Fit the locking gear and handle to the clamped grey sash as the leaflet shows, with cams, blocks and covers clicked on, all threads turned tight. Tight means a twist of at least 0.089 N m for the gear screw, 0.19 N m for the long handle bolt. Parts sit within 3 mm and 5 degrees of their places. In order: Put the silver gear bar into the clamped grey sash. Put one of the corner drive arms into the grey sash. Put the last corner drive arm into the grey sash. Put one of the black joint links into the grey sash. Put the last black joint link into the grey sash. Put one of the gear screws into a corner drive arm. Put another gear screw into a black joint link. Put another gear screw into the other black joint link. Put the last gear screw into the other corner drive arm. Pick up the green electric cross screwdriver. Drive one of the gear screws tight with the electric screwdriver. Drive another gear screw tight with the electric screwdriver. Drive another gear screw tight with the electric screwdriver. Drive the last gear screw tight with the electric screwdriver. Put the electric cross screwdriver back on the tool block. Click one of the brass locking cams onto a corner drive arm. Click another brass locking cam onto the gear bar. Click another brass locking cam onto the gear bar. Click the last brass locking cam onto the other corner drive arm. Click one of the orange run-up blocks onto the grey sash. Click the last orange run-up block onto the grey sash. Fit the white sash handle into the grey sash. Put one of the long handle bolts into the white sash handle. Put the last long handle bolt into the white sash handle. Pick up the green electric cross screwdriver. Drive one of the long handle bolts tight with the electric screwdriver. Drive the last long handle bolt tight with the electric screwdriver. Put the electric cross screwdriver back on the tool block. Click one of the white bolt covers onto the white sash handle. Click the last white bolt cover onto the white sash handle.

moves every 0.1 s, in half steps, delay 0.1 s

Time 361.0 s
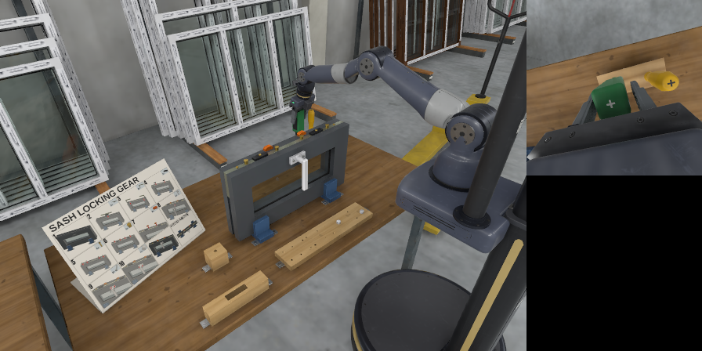C534 R529677617484597520576499565060e590589543

R524432478
R531460475497500499500
R552480463495500498500
R573488450494500496500
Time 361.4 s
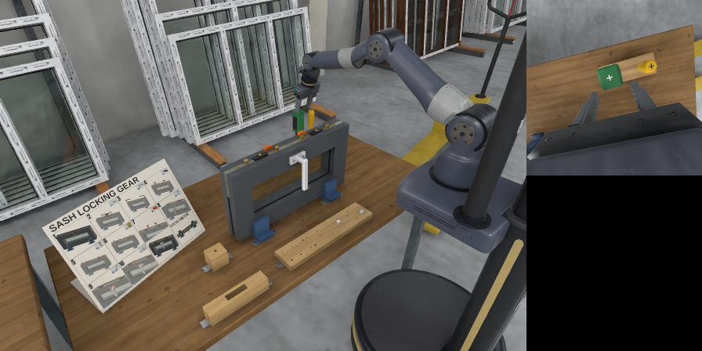C534 R535665612484597519576500565060e596575538

R582490440
R584492435497502497500
R586494433496502495500
R582496430497500497464
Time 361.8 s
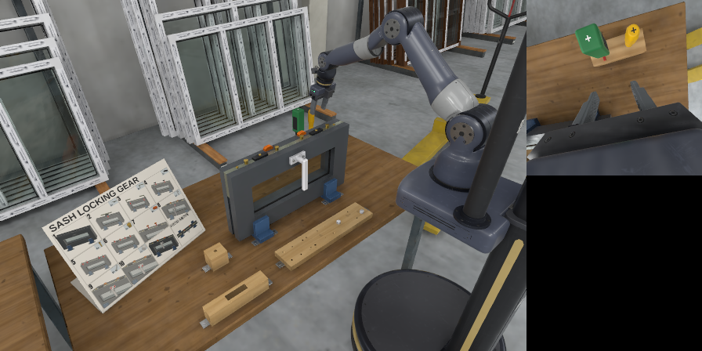C534 R553663599486598516576500565060e605559530

R580498429497500497500
R578498425497502497500
R572500421495502498500
R569502418495500498500
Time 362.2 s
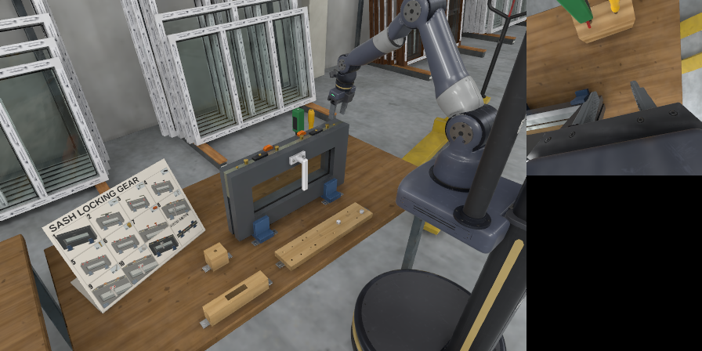C534 R570663583488598515577500564060e614548520

R566504415496500495500
R559504413496500495500
R550508408
R542512404497502497500
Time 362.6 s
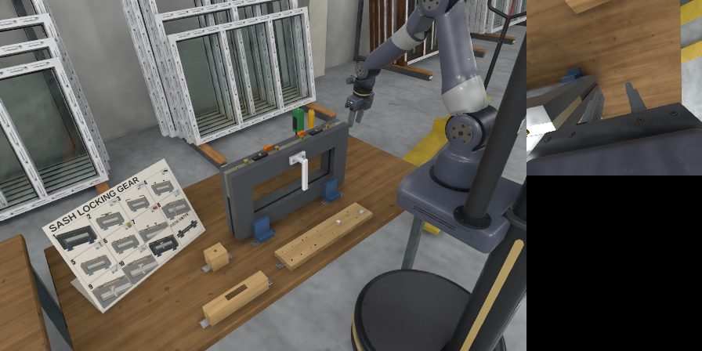C534 R583664564490599512577500564032e621541510

R528518401494502496500
R516522402494500496500
R501528403494500496500
R489532404
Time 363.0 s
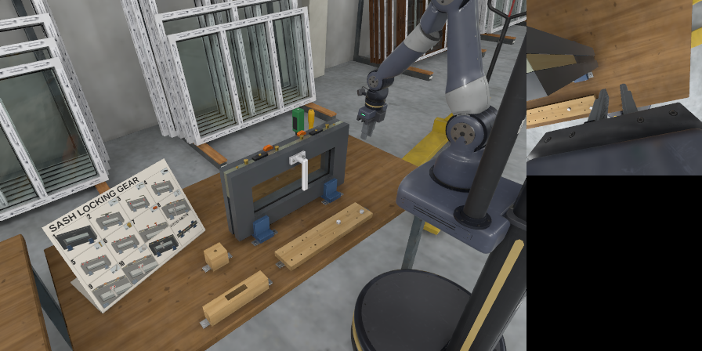C534 R588668542493599509577500564024e621538502

R476538409497502497500
R467540414496502495500
R458544420495500498500
R452548424495500498500
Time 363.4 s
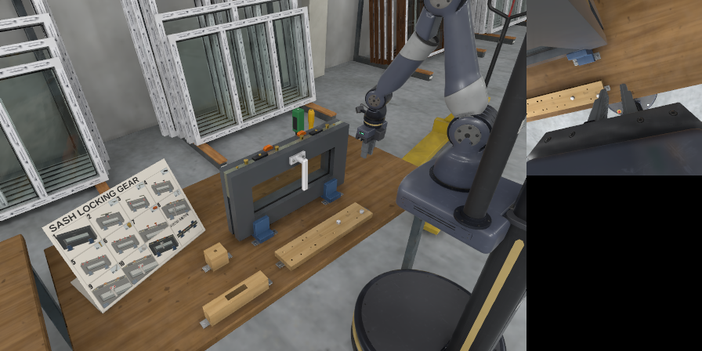C534 R582677522496600507578499563024e610541499

R449554428495502498500
R447556430495502498500
R451558433
R451562433496500500500
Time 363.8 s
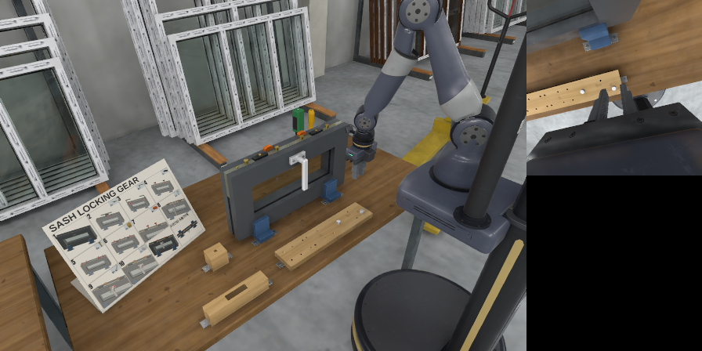C534 R571689506498600503578499562024e592550495

R455564434495500498500
R459562439
R470552449497500499500
R479538463
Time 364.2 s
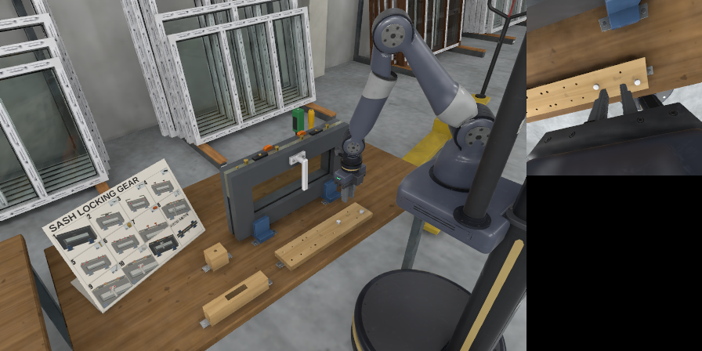C534 R561703492500600501578499562024e576562488

R491518482
R498504494498502501500
hold
hold
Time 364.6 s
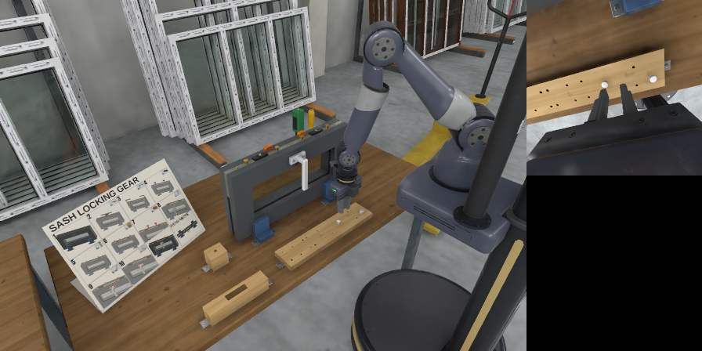C534 R559707488501600500579499562024e574564486

hold
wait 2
R501500504
hold
hold
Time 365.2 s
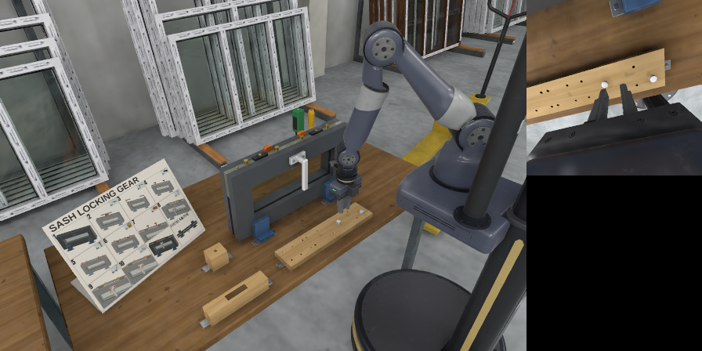C534 R559707489500600500579500562024e574564487

R502498499
hold
B496501500
B484504498
B469508497
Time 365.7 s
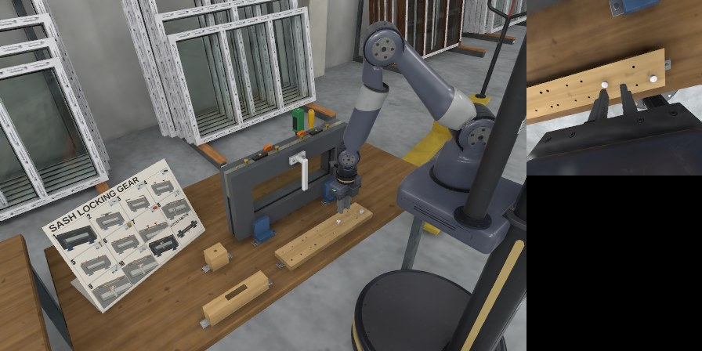C534 R560707487501600500579500562024e575564484

B457511496
B452512495
B455511495
B465508497
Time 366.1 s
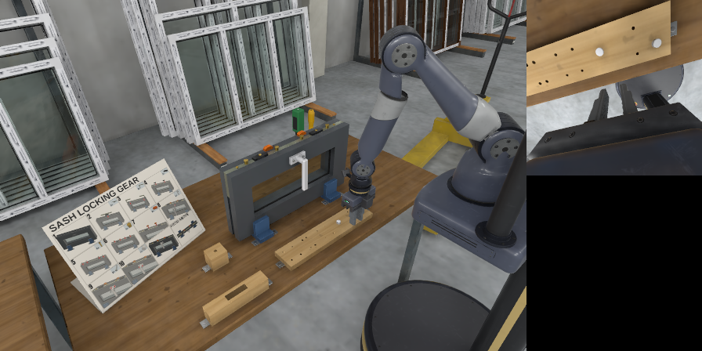C534 R569707469500600500580500560024e584564467

B481505499
hold
hold
hold
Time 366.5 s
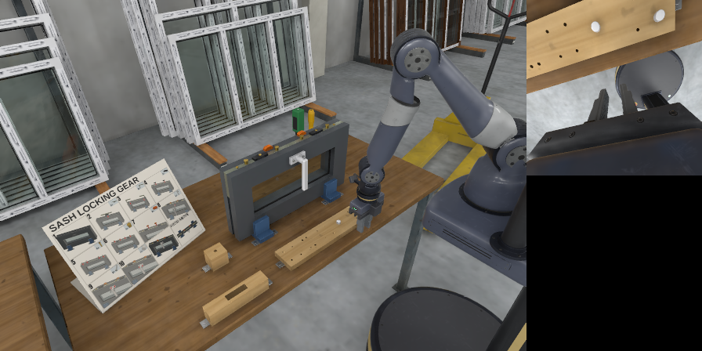C534 R571707465500600500580500560024e586564463

hold
hold
R482498526
R461498554
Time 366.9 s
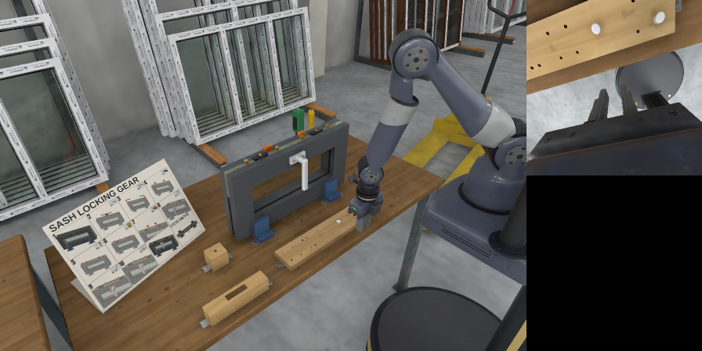C534 R569707467500600500580500560024e586564464

R448506571
R445516575
R455522562501500502500
R469522542
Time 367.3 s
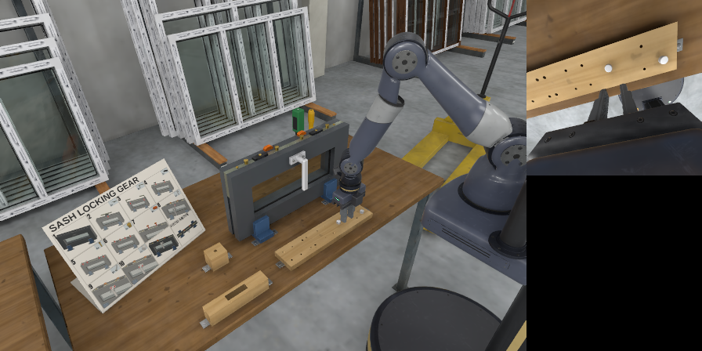C534 R558710482500600500580500560024e584570474

R486512520
hold
hold
R502498499
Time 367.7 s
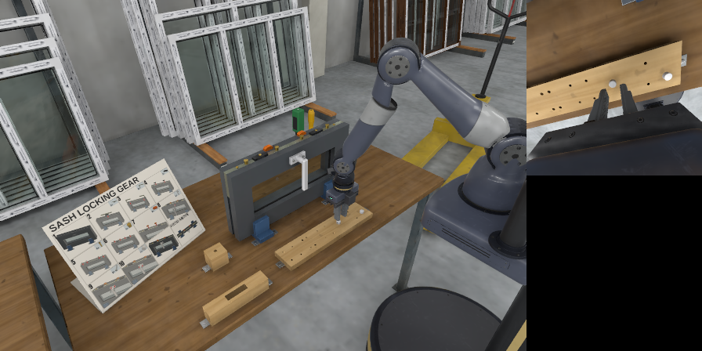C534 R556712484500600500580500560024e583572476

hold
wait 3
R498508501
R496518501
R499522503
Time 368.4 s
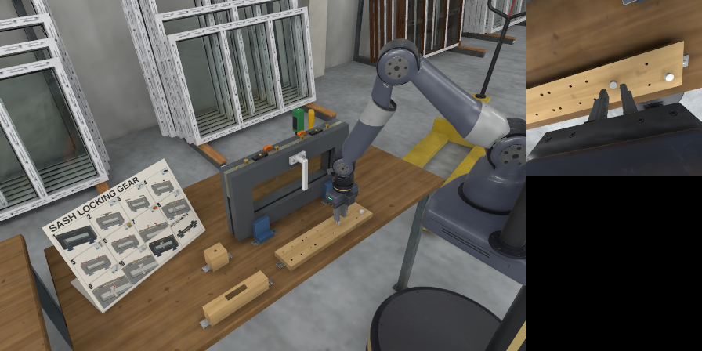C534 R555714484500600500580500560024e582574476

R501520502
R503516501
R502510499
R502506499
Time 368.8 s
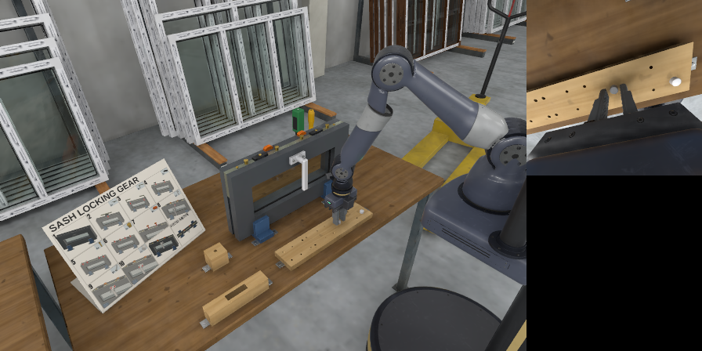C534 R555718485500600500580500560024e580578477

hold
hold
R503500501500500500476
hold
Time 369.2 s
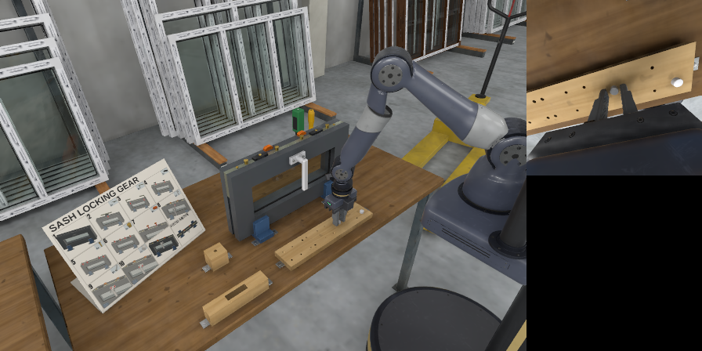C534 R555718485500600500580500560022e580578477

hold
R502498499
hold
hold
hold
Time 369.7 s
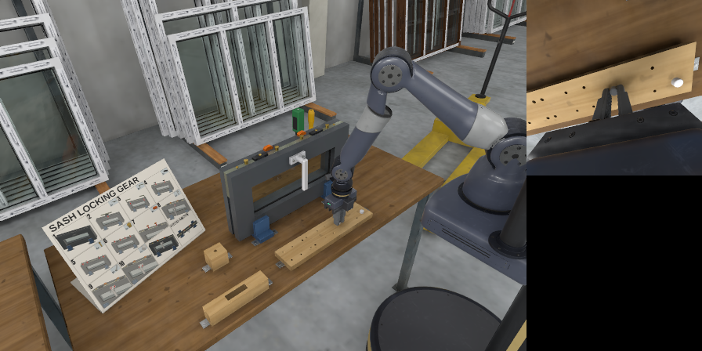C534 R555718485500600500580500560014e580578477

R503478501502498499500
R503458503506494500500
R504460505516488498500
R502472506526482496500
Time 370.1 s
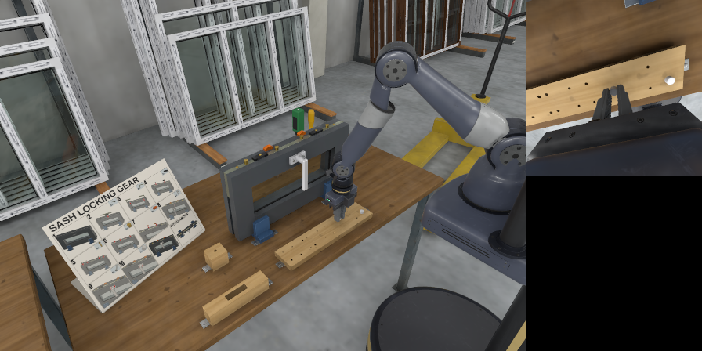C534 R556712485501600506577496564014e582573474

R498474507531480497500
R497470508531480497500
R498468507531478497500
R498468507531478497500
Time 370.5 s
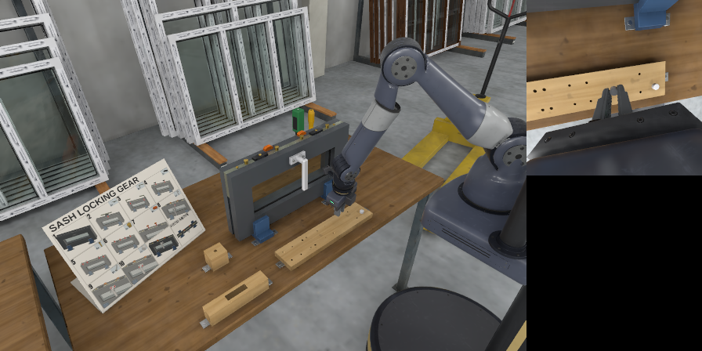C534 R555706486501596529565478572014e582569465

R496466506531478497500
R496464506532478494500
R496464506530478495500
R495466504531480497500
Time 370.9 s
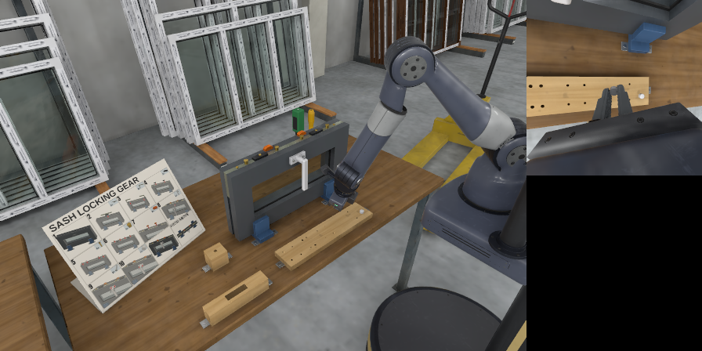C534 R554699487497587550552458575014e583567456

R495468504531480497500
R495468504531478497500
R493466505531478497500
R491466505530480495500
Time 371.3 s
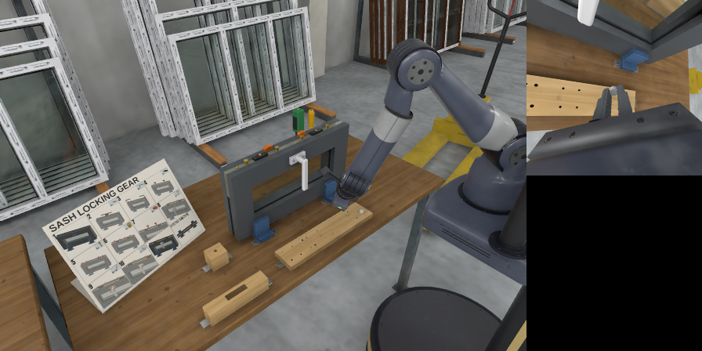C534 R552692488490573568538440570014e583567449

R490466506530480495500
R490466506529478497500
R488466509529478497500
R487466509530480495500
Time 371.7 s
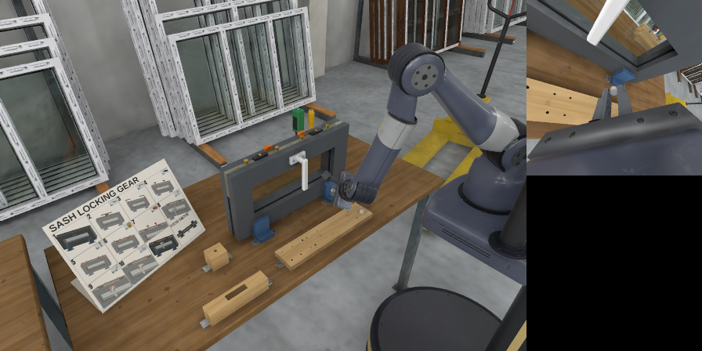C534 R549684490480557580526424560014e582568445

R482464509530478495500
R480462510531478497500
R479458512531478497500
R476458511531480497500
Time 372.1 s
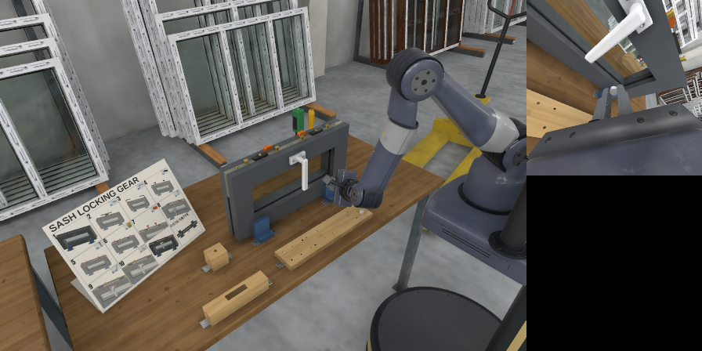C534 R544676492467538587514411544014e581570443

R476458511529480497500
R475458512531478497500
R475460514531478497500
R475462514531478497500
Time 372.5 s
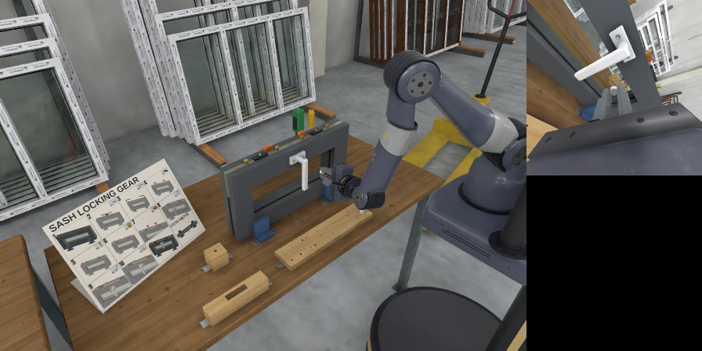C534 R539667494454519587505403524014e579572445

R475464512530478495500
R476470511528480496500
R479480517523484498500
R478490526517488500500
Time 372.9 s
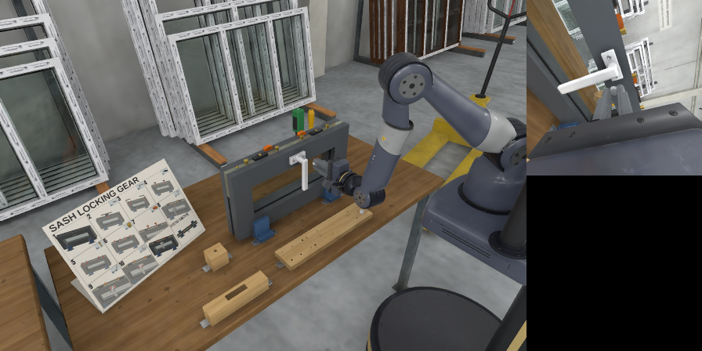C534 R533661497442503581500400504014e577575450

R474494533
R475498535502498499500
R485500523
hold
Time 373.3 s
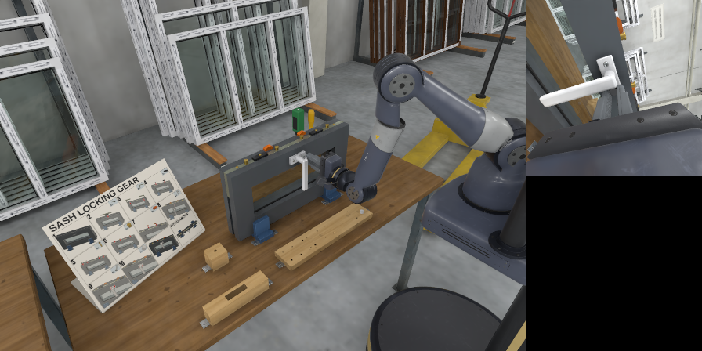C534 R528661504440500580500400500014e577576457

hold
hold
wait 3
R498498501
R493496505
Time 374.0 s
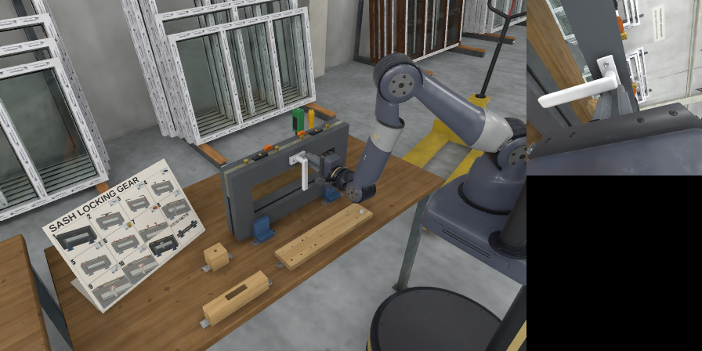C534 R527661504440500580500400500014e577576457

R493498505
R498498505
R500498504
R498498507
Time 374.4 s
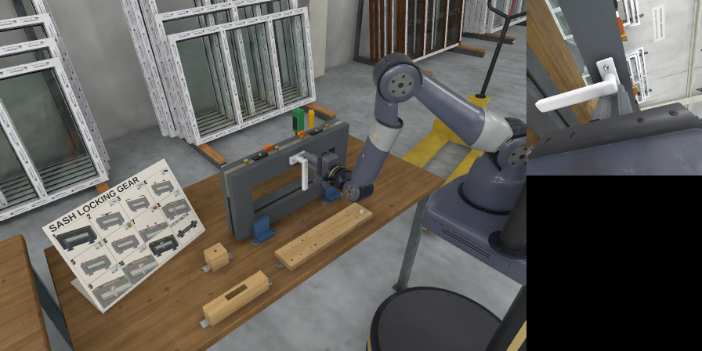C534 R526660505440500580500400500014e577576457

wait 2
R500498504
R501496502
R500496500
R498498501
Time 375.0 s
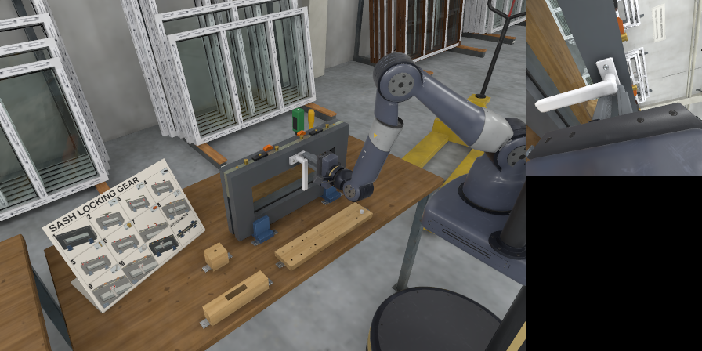C534 R526660505440501580500400500014e577576457

R500502500
R501502502
R501502504
hold
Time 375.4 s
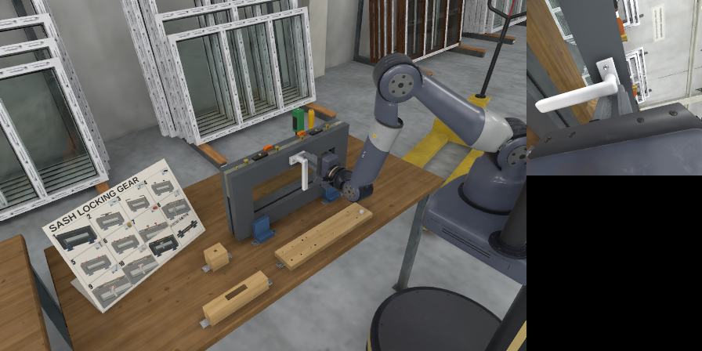C534 R526661505440500580500400500014e576577457

R504498505
R504496505
R501496504
R501496502
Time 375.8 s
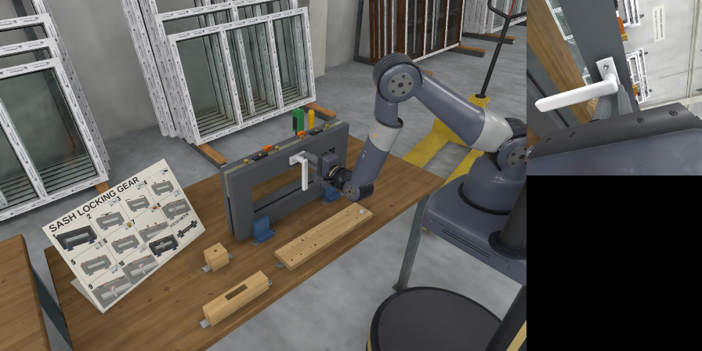C534 R526661505439501580499400500014e577576457

R499496503
R498498505
hold
hold
R502498499
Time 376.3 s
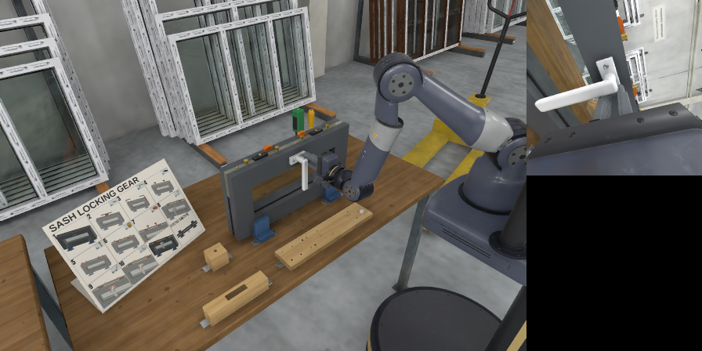C534 R526661505440501580499400500014e577576457

R508498493
R508498493
R505498496
hold
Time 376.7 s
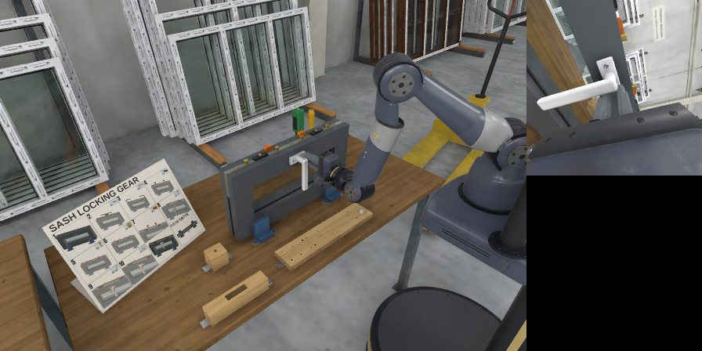C534 R527660504440500580500400500014e577576456

hold
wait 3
R500500504
R498500507
R497500510
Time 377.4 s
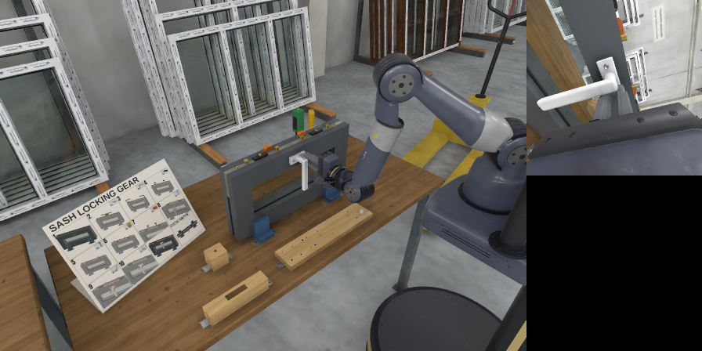C534 R526661505440500580500400500014e576576457

R497498508
hold
R501498502
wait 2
R497500508
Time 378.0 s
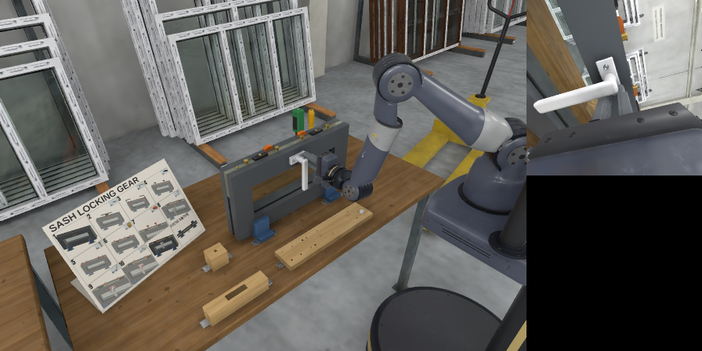C534 R526661505440500580500400500014e576576458

R492500514
R488500518
R485500523
R482500526
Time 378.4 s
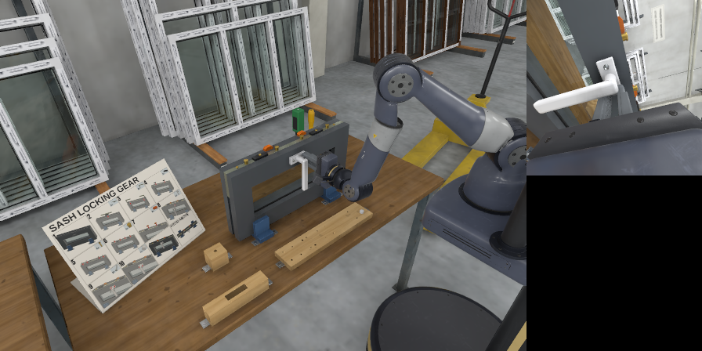C534 R526661506440500580500400500014e576577458

R480498527
R478498528
hold
hold
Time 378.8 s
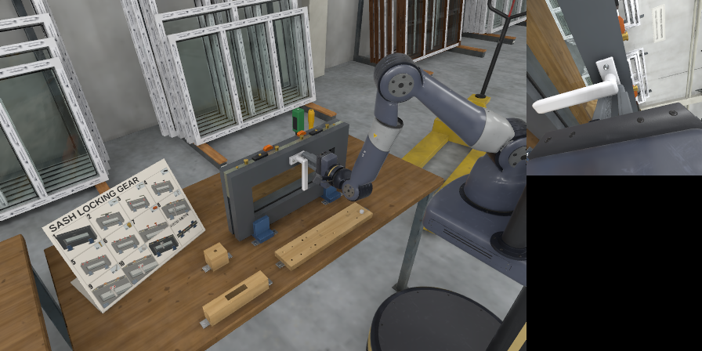C534 R525661506439500580499400500014e576577459

hold
hold
R491498514
R498498505
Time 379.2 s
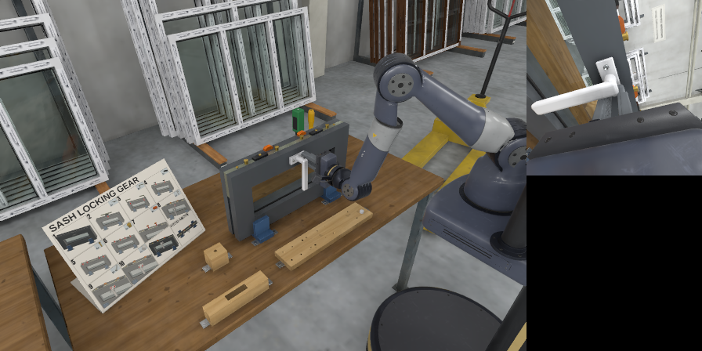C534 R525661506440500580499400500014e576577459

R503498501
R506498498
R506498498
hold
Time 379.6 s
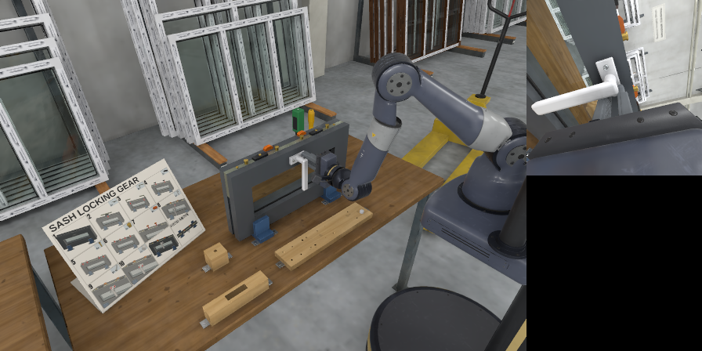C534 R525661506440500580500400500014e576576458

hold
R504498499
R503498501500500500510
R503498501500500500508
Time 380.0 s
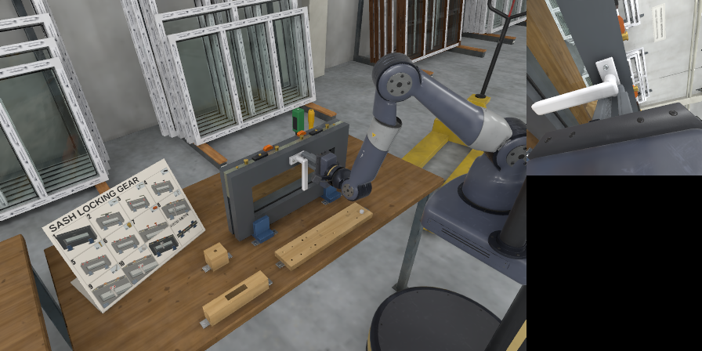C534 R525661506440501580500400500019e577576458

hold
hold
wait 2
R520500475
R538500453
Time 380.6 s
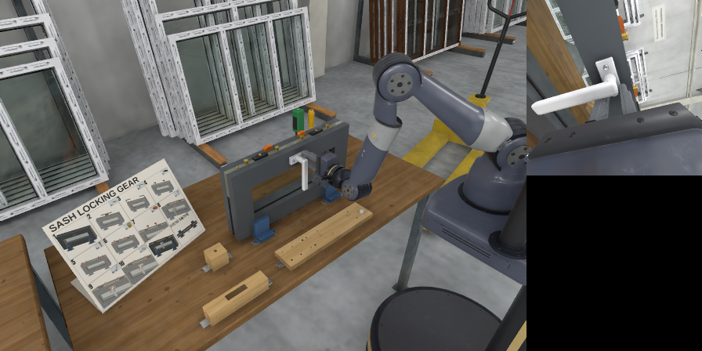C534 R526661506440501580500400500022e577576457

R537498456496504501500
R529502474490508502500
R524506489482514503500
R523510498474518504500
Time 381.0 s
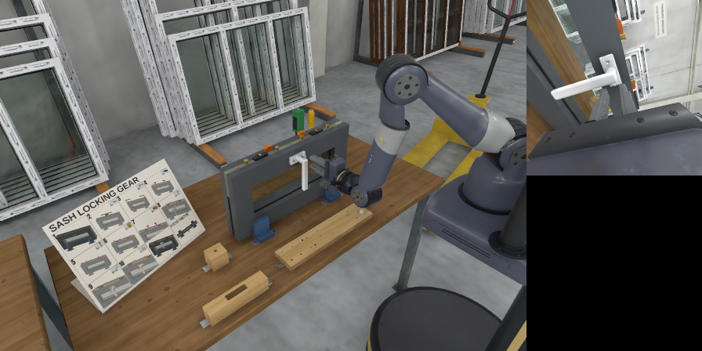C534 R533661498443505582500400506022e578573449

R523512500470520505500
R527516503470522505500
R531520503470522505500
R537520503470522505500
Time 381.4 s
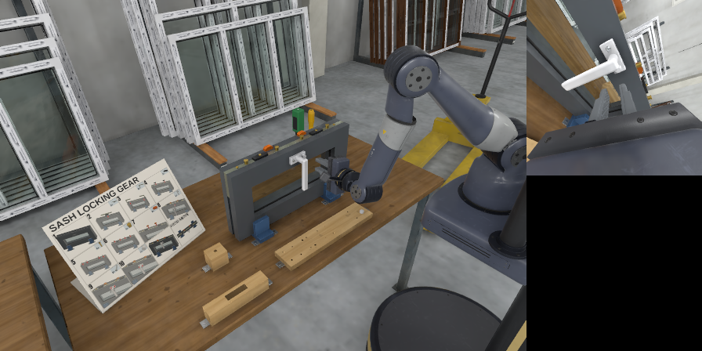C534 R538665498456522587507404527022e582568448

R539522502471522503500
R537524503471520503503
R537524503470520505500
R539524502470522505500
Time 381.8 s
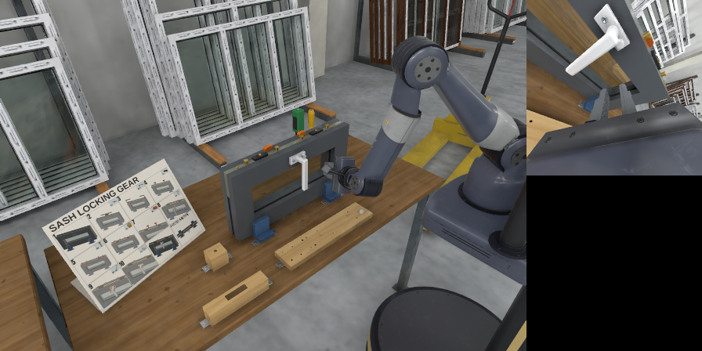C534 R546670498469540586516413546025e586563449

R541526501469522503500
R541526501469522503500
R539526502469522503500
R537526503471520503500
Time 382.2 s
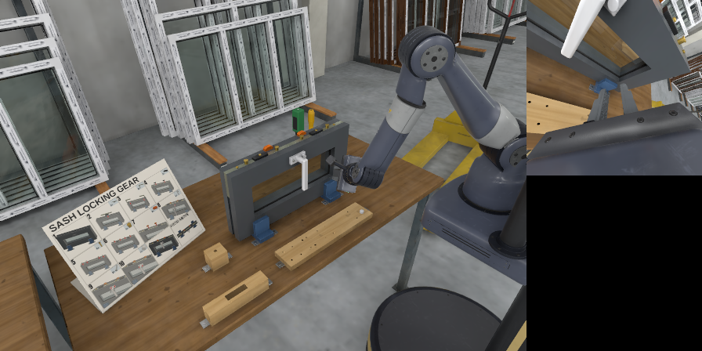C534 R554676498481559579527426562025e590559453

R535524502472520504500
R532524500470522505500
R530524499469522503500
R527522498469522503500
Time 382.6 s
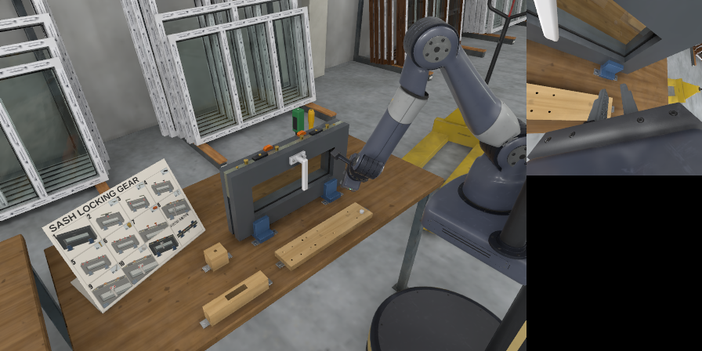C534 R561681498491575566540442571025e593556458

R525522499470522505500
R523522500470520505500
R523522500469520503500
R523524500469522503500
